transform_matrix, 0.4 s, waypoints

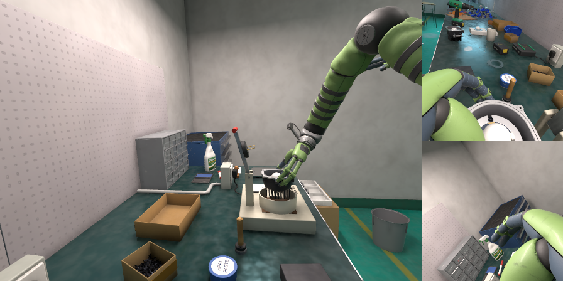R 459 -52 543, 54 77 -34, 84 -54 10, 118, tips 15 -28 141, 23 110 144, 6 110 144. L 611 263 173, 45 45 -77, 71 -70 0, 104, tips 13 22 142, 23 -97 144, 6 -97 144. Camera 146 852 434, 83 -54 -16, -55 -83 -6
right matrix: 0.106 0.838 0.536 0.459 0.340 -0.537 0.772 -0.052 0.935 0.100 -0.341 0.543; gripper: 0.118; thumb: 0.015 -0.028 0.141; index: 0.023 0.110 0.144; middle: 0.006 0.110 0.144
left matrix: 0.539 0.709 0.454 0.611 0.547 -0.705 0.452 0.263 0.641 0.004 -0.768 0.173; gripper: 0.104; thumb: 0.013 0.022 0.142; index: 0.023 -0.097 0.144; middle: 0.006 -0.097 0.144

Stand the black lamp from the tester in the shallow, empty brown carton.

right matrix: 0.106 0.838 0.536 0.459 0.340 -0.537 0.772 -0.052 0.934 0.101 -0.341 0.542
left matrix: 0.615 0.598 0.514 0.584 0.461 -0.802 0.380 0.323 0.639 0.003 -0.769 0.215; gripper: 0.089; thumb: 0.018 -0.014 0.149; index: 0.021 -0.067 0.141; middle: 0.006 -0.079 0.142
